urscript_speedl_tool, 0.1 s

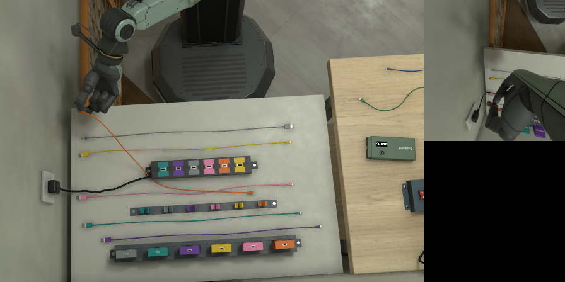R -346 1218 322, -48 4 -88, 10 100 0, 1, tips 24 42 129, 25 70 130, 8 54 76, -14 51 68. Base. Camera 2269, 0 98 20, 100 0 0

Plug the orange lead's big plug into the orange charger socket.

speedl(in_tool([0.000, 0.000, 0.000, 0.00, 0.00, 0.00]), a=5)
rq_move(255)
set_thumb([0.000, 0.000, 0.000])
set_index([0.000, 0.000, 0.000])
set_middle([0.000, 0.000, 0.000])
set_ring([0.000, 0.000, 0.000])
set_base([0.006, 0.000, 0.00])
